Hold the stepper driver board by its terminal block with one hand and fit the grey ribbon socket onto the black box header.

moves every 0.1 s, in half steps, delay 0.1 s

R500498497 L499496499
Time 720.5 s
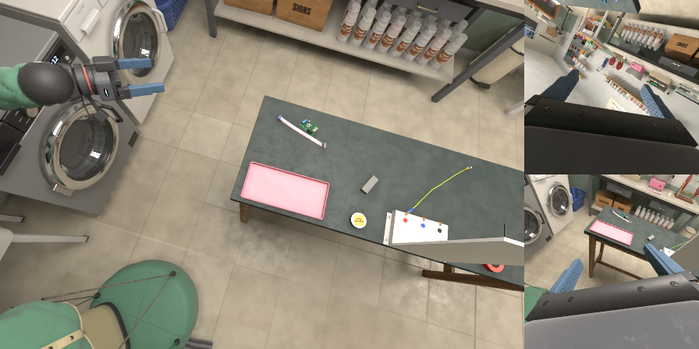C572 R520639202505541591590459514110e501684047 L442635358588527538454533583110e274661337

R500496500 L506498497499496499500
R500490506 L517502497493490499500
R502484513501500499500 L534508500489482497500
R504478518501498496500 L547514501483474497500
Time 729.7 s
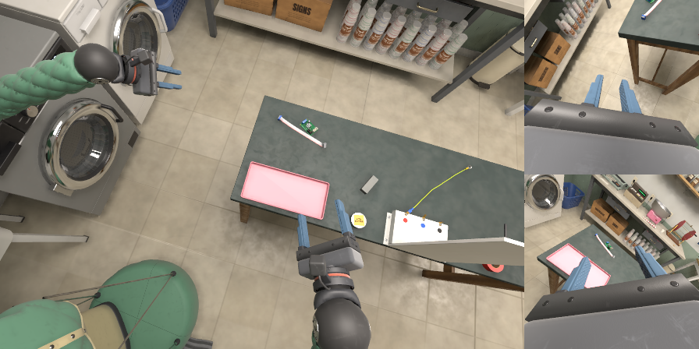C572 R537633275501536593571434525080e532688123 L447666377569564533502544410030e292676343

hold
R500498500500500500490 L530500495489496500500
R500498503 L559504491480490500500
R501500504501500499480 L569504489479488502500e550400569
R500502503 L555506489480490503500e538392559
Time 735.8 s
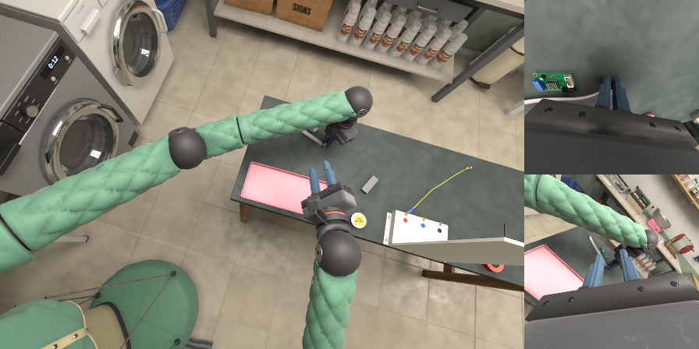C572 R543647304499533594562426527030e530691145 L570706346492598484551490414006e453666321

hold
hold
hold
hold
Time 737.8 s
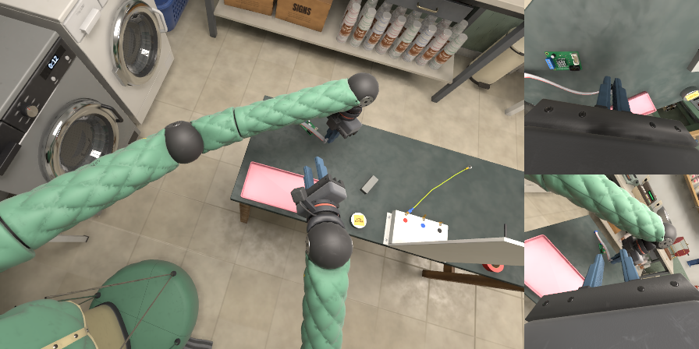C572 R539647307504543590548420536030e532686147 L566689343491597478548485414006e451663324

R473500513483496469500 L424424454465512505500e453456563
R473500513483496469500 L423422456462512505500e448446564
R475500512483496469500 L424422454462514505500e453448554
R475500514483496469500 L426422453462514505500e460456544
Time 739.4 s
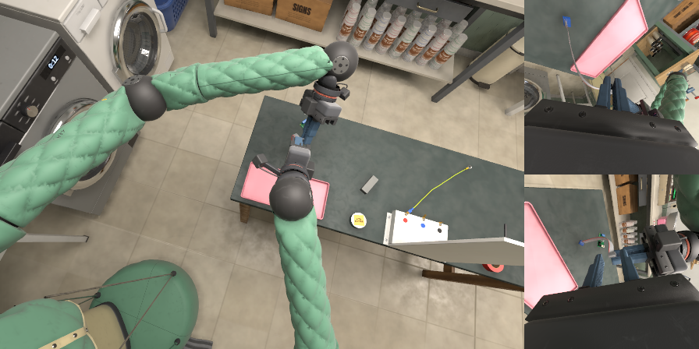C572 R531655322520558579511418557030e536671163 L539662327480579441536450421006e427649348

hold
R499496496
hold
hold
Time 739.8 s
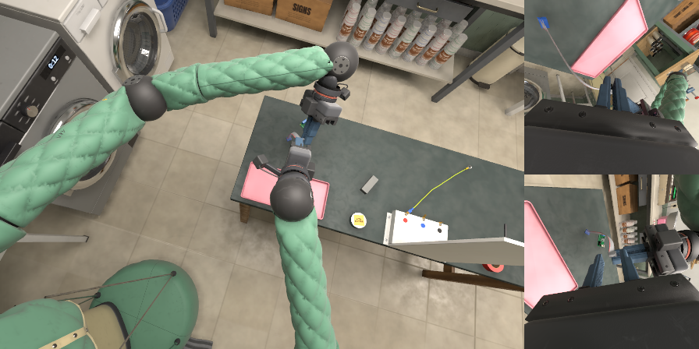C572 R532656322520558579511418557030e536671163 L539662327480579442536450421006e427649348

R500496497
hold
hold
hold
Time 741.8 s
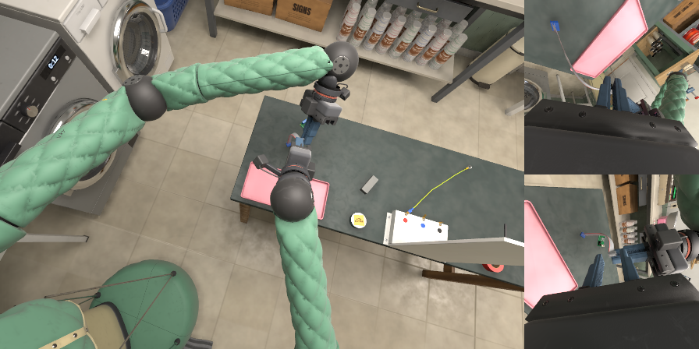C572 R532656322520558579511418557030e536671163 L539662327480579441536450421006e427649348

R506520525499504501494
R506520528499502501500
R506514520
hold
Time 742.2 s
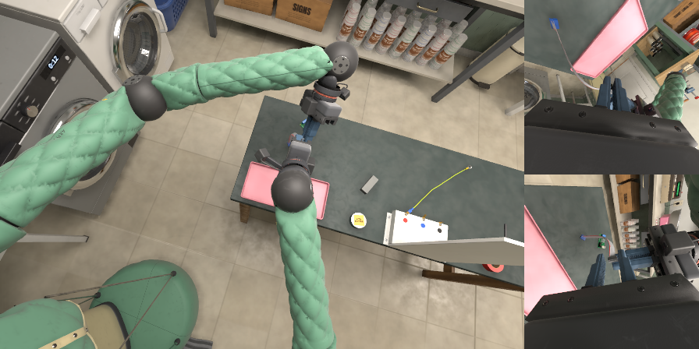C572 R533659327521559578513419557024e535672166 L539662327480579441536450421006e427649348

R500500500
hold
R499498499500500500476
hold
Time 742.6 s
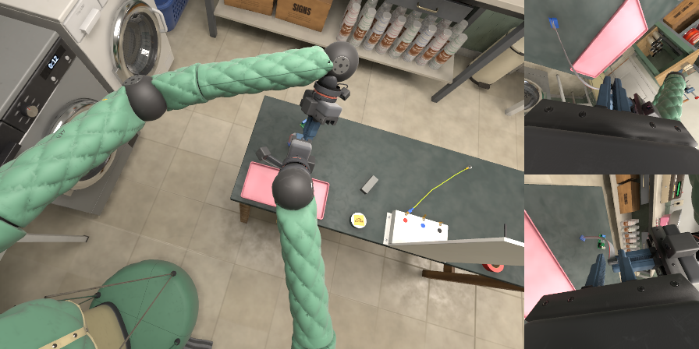C572 R533660328521559578513419557017e534672167 L539662327480579442536450421006e427649348

hold
R499496496
hold
hold
hold
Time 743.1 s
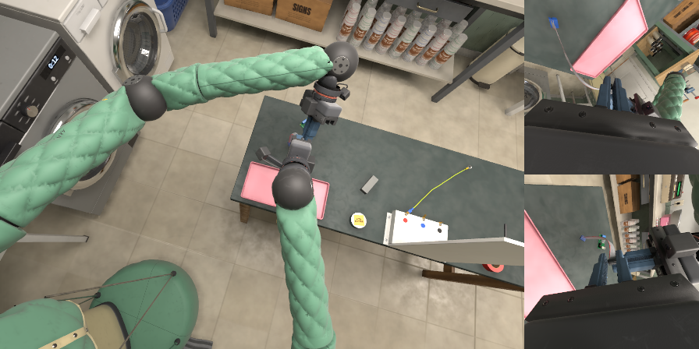C572 R533660328521559578513419557016e534672167 L539662327480579441536450421006e427649348

hold
hold
R496496499
hold
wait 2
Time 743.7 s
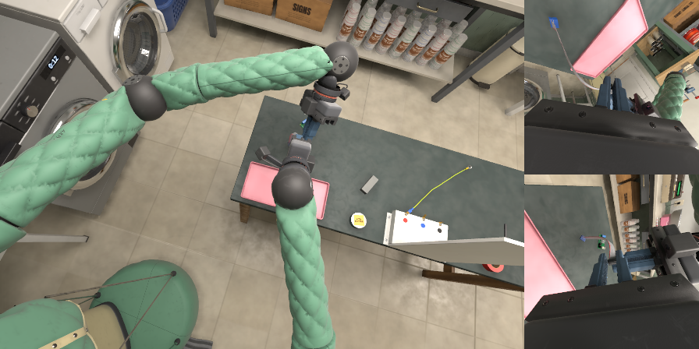C572 R533660328521559578513419558016e534672168 L539662327480579442536450421006e427649348

hold
hold
L501496496500500500512
hold
hold
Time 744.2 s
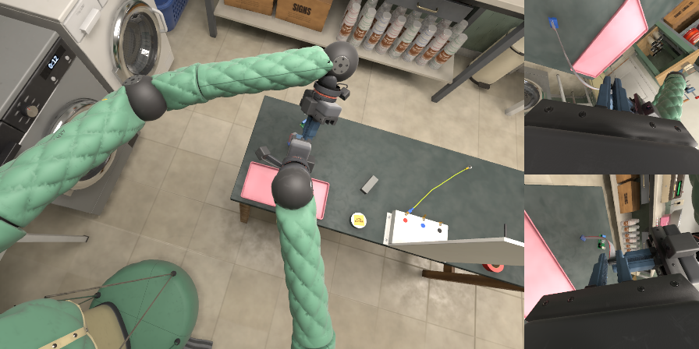C572 R533660328521559578513419558016e534672168 L539662327480578442536450421006e427649348

hold
hold
hold
L499490501
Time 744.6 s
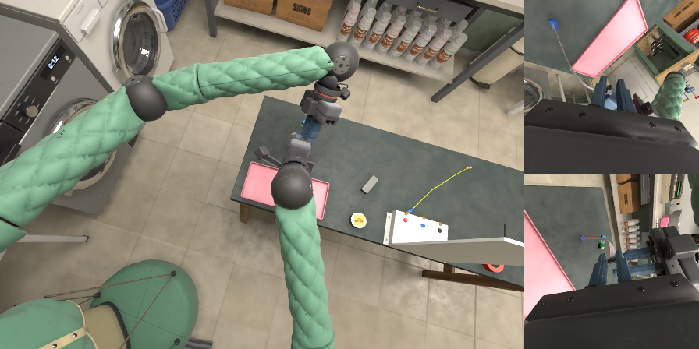C572 R533660328521559578513419558016e534672168 L539662327480578441536450421018e428649348

L500480508e517478494
L506466520500498500500e518460496
L509454531500494503500e525446494
R501494499501504501500 L509464534499484504500e518450498
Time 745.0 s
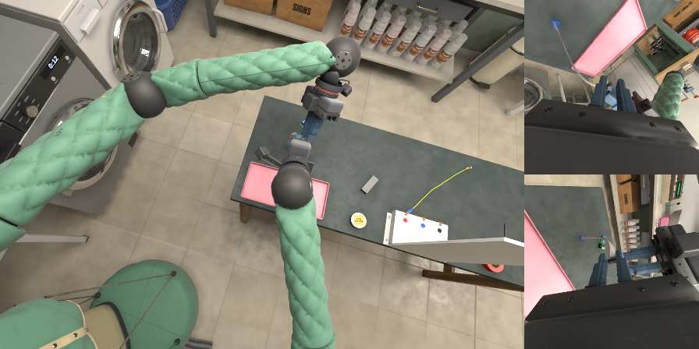C572 R533660328521559578513419558016e534672168 L540659330480578441536450421018e428645349

R509494503504508507500 L507488530497474509500e504454504
R514492511507514513500 L503510525497468511510e497472506
R524490518513522518500 L503514523499464513500
R530490521516526521500 L505514521499464513520
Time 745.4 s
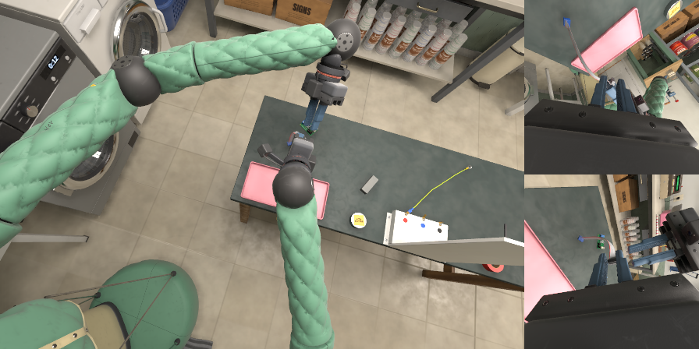C572 R535660329522558578520419554016e533673169 L542656336485576437551452429018e426635352

R530490521516528521500 L506516520496464513500
R529488519516528521500 L506514520496464513504
R529490519514528522500 L505514521497464511500
R529488519514528522500e467530540 L505514521499464513500
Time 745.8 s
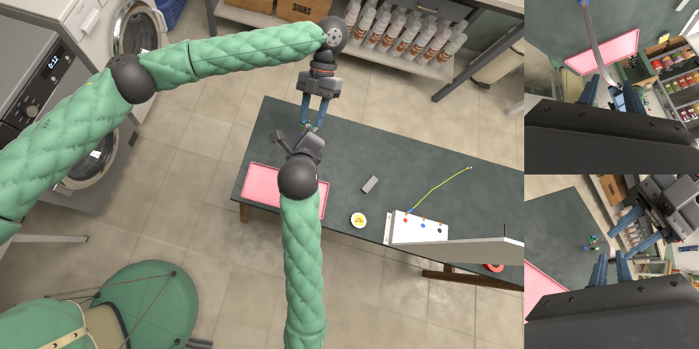C572 R541658334529553579543419539016e529679175 L543660342495574433573456447042e422638354

R531488519517528522500 L505516521497464514500
R529490519516528521500 L505514521496464513500
R531490519516528521500 L506516523496464513500
R529488519514528522500 L505514524497464511500e500506500
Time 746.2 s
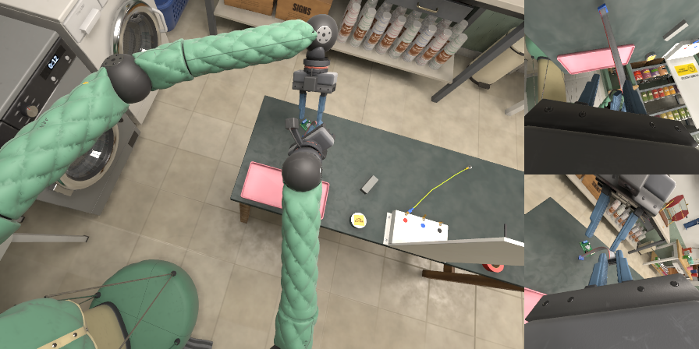C572 R548657339536550579562424520016e523684182 L544664347506572431588464469042e418640356

R529490519514528522500 L506514523499464513500
R529488519516528521500e478498540 L505514524499464513500
R527490518516528521500e498476528 L505516521496464513500
R530488518516528521500e516456518 L505516524496464513500
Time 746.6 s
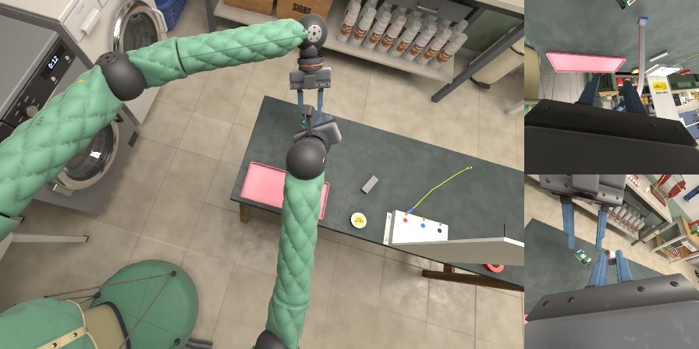C572 R554655344543548576576435498016e518686190 L546668352517572433596472494042e414641358

R530488518514528522500e520444520 L506516523497464511500
R530488518516528524500e519442521 L505516524499464513500
R528490517514526522500e514444522 L505514524499464513500
R528492517514526522500e513442524 L503514525496464513500
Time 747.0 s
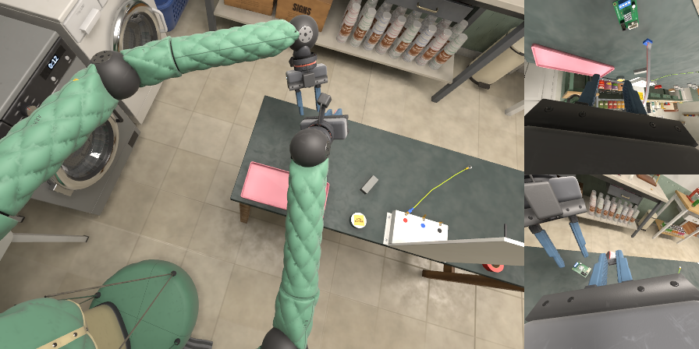C572 R561654348551548572582449475016e522675192 L547672358527573437596481519042e409642359

R529490519516526524500e510438527 L503516525496464513500
R529488519516526524500e506438531 L505516527497464511500
R528490517514528522500e503436534 L506514525499464513500
R528490517514528522500e499438535 L505524524499464513500
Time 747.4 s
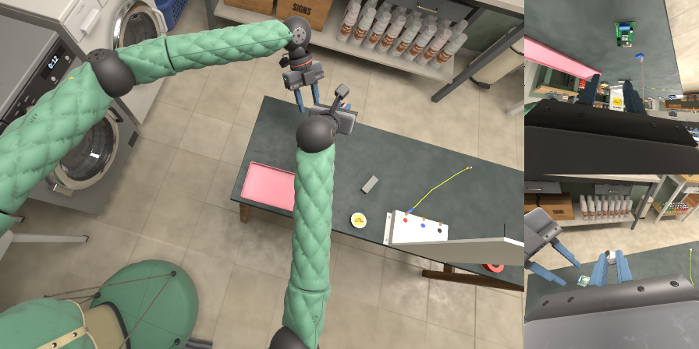C572 R567653353556549567583467455016e526663195 L548676364536574443589491544042e406642361

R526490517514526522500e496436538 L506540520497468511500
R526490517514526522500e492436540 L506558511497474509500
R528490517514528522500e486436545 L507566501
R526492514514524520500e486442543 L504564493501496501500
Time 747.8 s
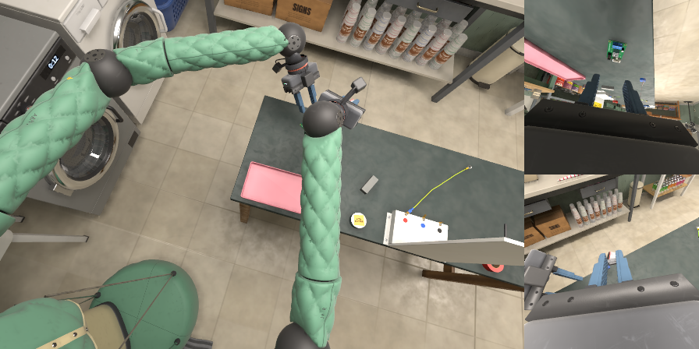C572 R574652358561552559574488434016e527646202 L550687369542576451576500565042e404645361

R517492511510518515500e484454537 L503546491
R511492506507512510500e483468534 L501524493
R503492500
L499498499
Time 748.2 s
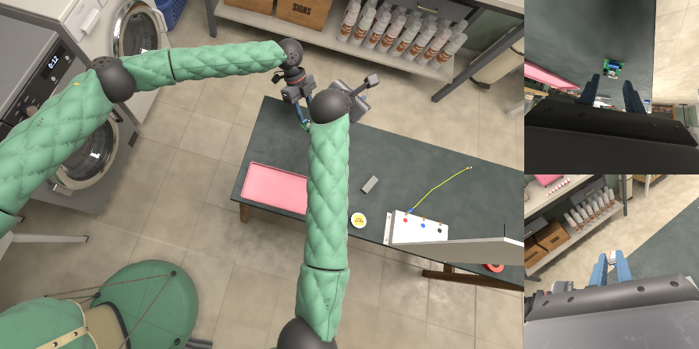C572 R578651360563554556566500425016e526639204 L551696368542577451576500565042e404648360

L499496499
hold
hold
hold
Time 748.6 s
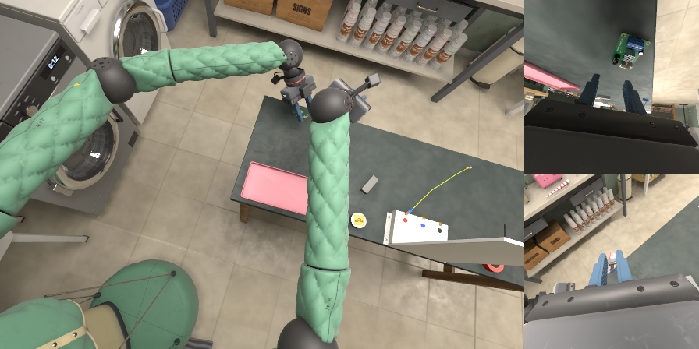C572 R578651360563554556566500425016e526639204 L551696368542577452576500565042e405649360

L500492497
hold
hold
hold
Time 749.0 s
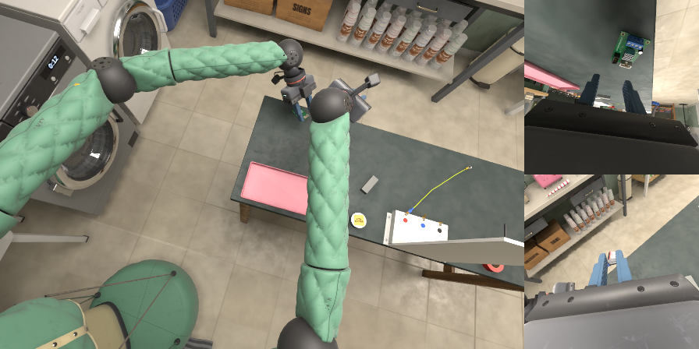C572 R578651360563554556566500425016e526639204 L551696368542577452576500565042e405648360

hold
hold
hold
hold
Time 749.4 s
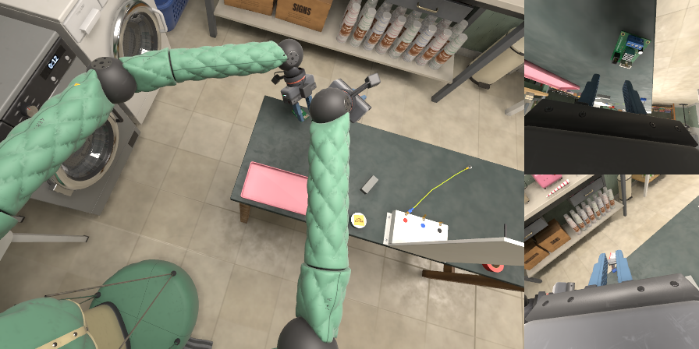C572 R578651360563554556566500425016e526639204 L551696368542577452576500565042e405649360

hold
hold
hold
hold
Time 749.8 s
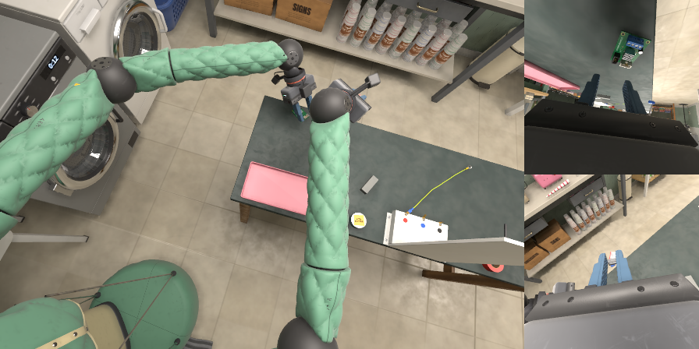C572 R578651360563554556566500425016e526639204 L551696368542577452576500565042e405649360

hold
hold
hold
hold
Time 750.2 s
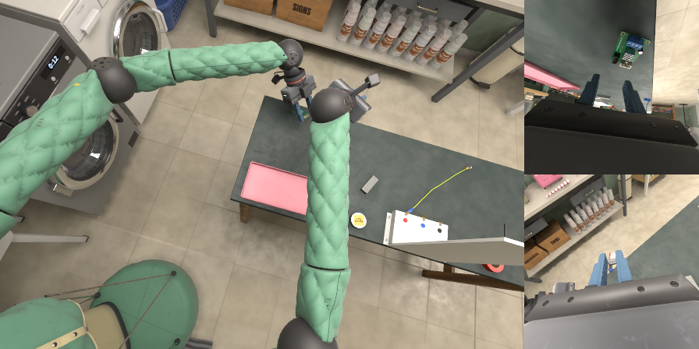C572 R578651360563554556566500425016e526639204 L551696368542577452576500565042e405649360

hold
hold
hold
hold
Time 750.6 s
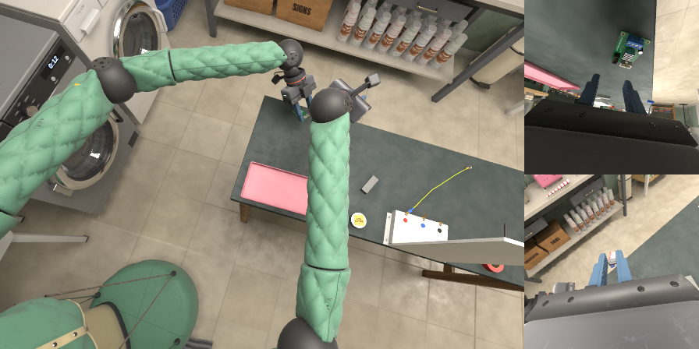C572 R578651360563554556566500425016e526639204 L551696368542577452576500565042e405649360

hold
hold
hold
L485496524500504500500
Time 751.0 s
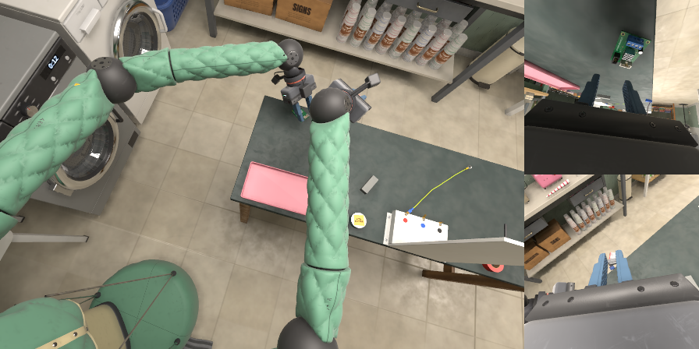C572 R578651360563554556566500425016e526639204 L551696368542577452576500565042e405649360

L471496550500506500500
L463496564500508500500
L467496557500508500500
L479494536500506500500
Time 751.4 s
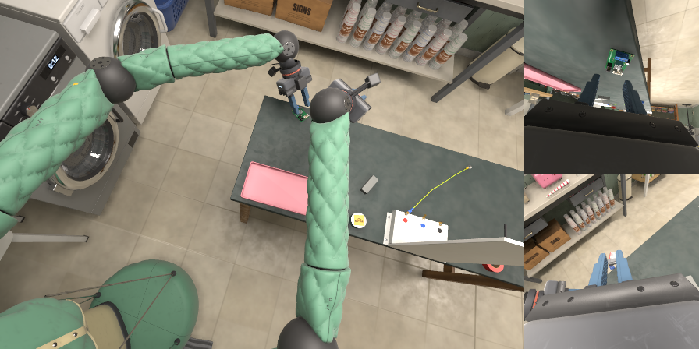C572 R578651360563554556566500425016e526639204 L547696377540577450578500562042e404649360

L492494511
hold
hold
L500516494501498501490e531510485
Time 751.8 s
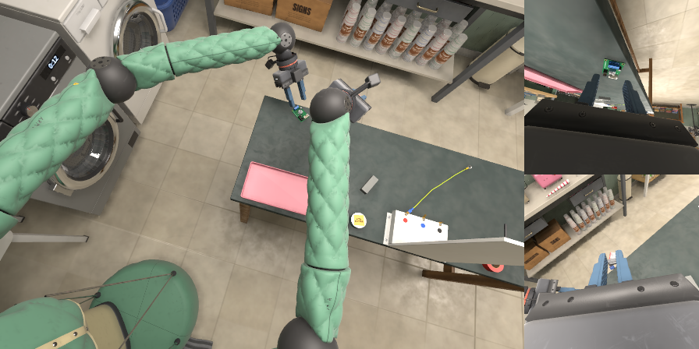C572 R578651360563554556566500425016e527639204 L544696382539576448580500560042e405648360

L501536493e531516483
L501538493
L501526496
L500510497
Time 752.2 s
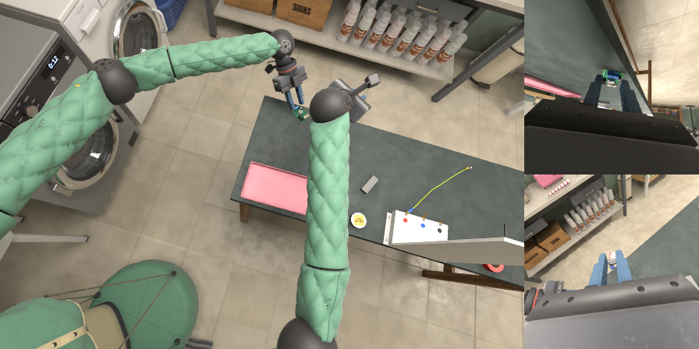C572 R578651360563554556566500425016e526639204 L544702381539577449579500561032e405650360

L499502496
hold
L499496496501500499468
hold
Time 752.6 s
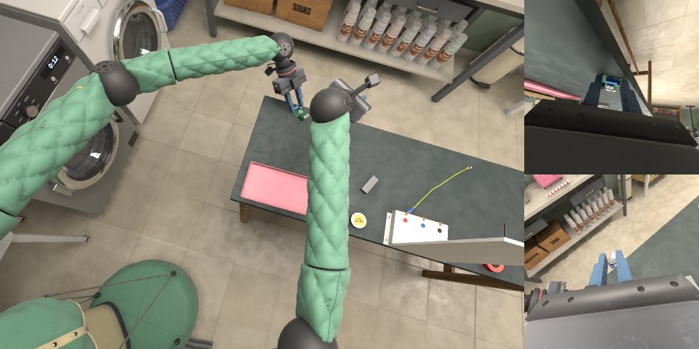C572 R578651360563554556566500425016e527639204 L544704381539577449579500561032e405651359

L500496497500500500500
hold
hold
hold
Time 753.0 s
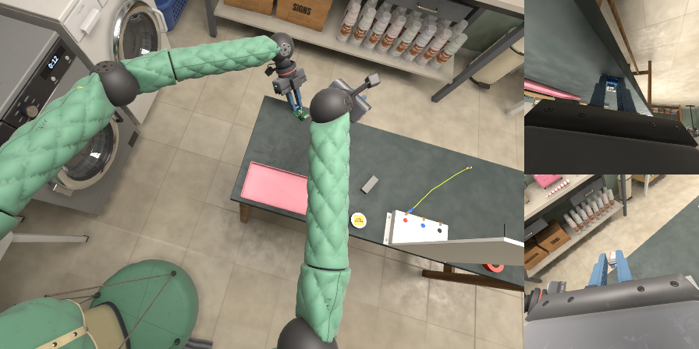C572 R578651360563554556566500425016e527639204 L545704381539577449579500561019e405651359

hold
L497494497
hold
hold
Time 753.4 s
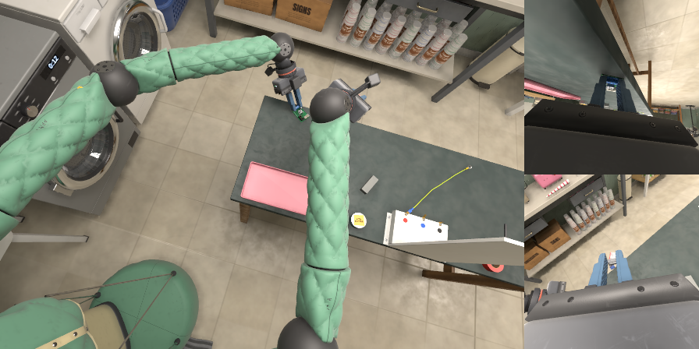C572 R578651360563554556566500425016e527639204 L545704381539577449579500561019e405651359

hold
hold
hold
hold
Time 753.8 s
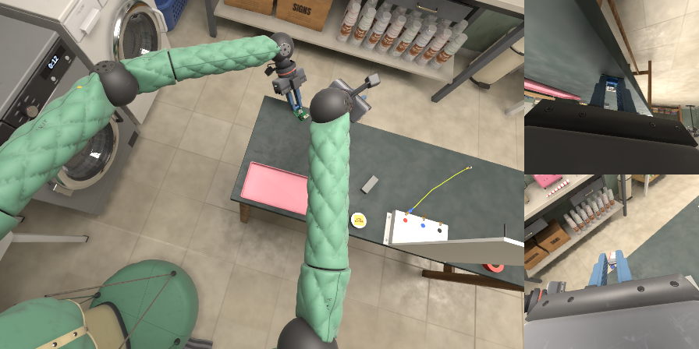C572 R578651360563554556566500425016e527639204 L544704381539577449579500561019e405651359

hold
hold
hold
R493506496e489500517 L503480489
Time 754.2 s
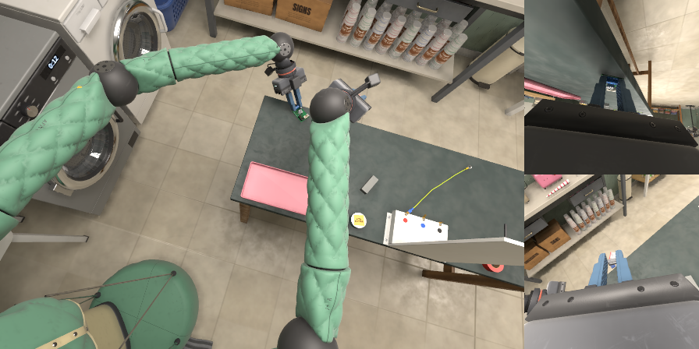C572 R578651360563554556566500425016e527639204 L544704381539577449579500561019e405651359

R487520493500502500500e492498511 L508468474
R480534489e494502509 L518474450
R472550486500502503500e493518507 L523490430
R463568486500502503500 L525500432
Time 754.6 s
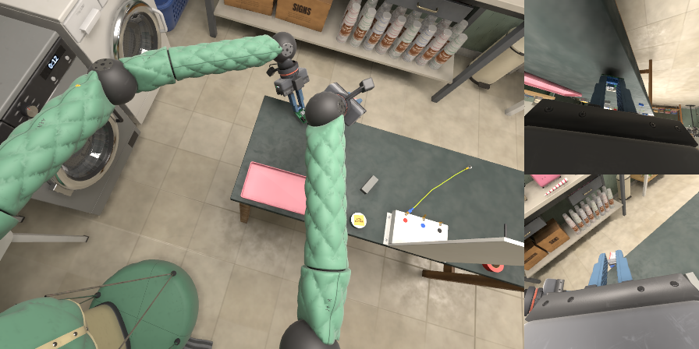C572 R576655360564554555565500424016e528638203 L546700376539577449579500561019e405650360

R457580486500504500500e489538509 L519506449
R456586485500504500500e493522504 L511512469
R455582484500504500500e492524506 L503516483
R456582482499504501500e490518510 L498510490
